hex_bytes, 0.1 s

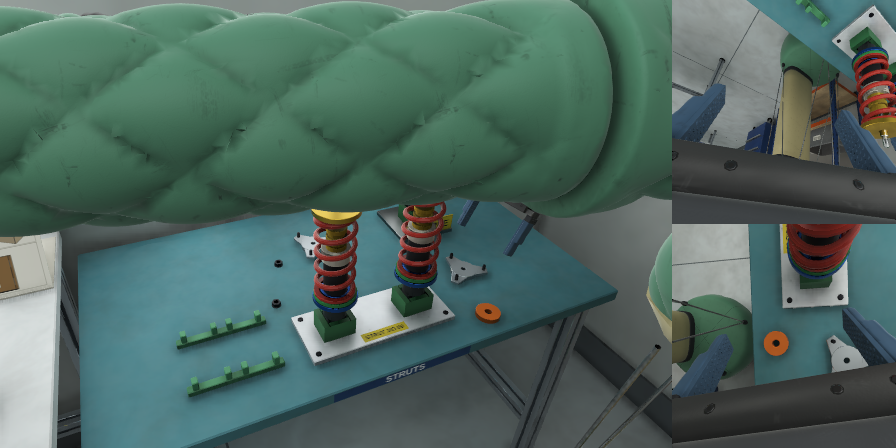R 305 552 802, -42 86 -28, -55 0 84, 110. L -247 360 637, 38 86 -34, 67 0 75, 110. Camera 744, 1 55 83, 100 -2 0

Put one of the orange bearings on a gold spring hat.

7327828B38008008000007FA8017FF800800800002
